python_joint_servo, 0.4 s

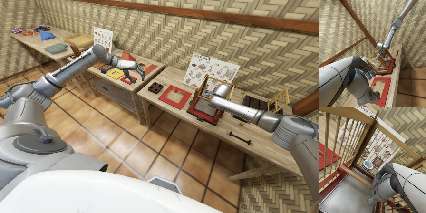R joints 61 35 -79 71 34 -58 85, 802 -191 104, 1 1 -100, 96 -28 0, 0, tips 18 41 122, 19 63 123, 7 48 68, -11 46 60. L joints 31 70 -18 105 112 -58 -40, 620 328 326, 15 -31 -94, -40 85 -34, 44, tips 14 -20 134, 25 -81 136, 6 -81 135, -11 -82 131. Torso joints 821. Base. Camera 130 26 735, 61 20 -77, 31 -95 0
right.servo_j([1.064, 0.610, -1.382, 1.239, 0.600, -1.017, 1.478])
right.gripper.move(0.000)
right.move_thumb(0.018, 0.041, 0.122)
right.move_index(0.019, 0.063, 0.123)
right.move_middle(0.007, 0.048, 0.068)
right.move_ring(-0.011, 0.046, 0.060)
left.servo_j([0.535, 1.226, -0.319, 1.829, 1.959, -1.015, -0.705])
left.gripper.move(0.044)
left.move_thumb(0.014, -0.020, 0.134)
left.move_index(0.025, -0.081, 0.136)
left.move_middle(0.006, -0.081, 0.135)
left.move_ring(-0.011, -0.082, 0.131)
torso.move(0.821)
base.move(0.000, 0.000, 0.000)

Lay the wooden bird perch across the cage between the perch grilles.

right.gripper.move(0.002)
right.move_thumb(0.018, 0.039, 0.122)
right.move_index(0.019, 0.066, 0.123)
right.move_ring(-0.011, 0.046, 0.061)
left.gripper.move(0.045)
left.move_thumb(0.014, -0.021, 0.134)
left.move_index(0.025, -0.080, 0.135)
left.move_middle(0.006, -0.081, 0.136)
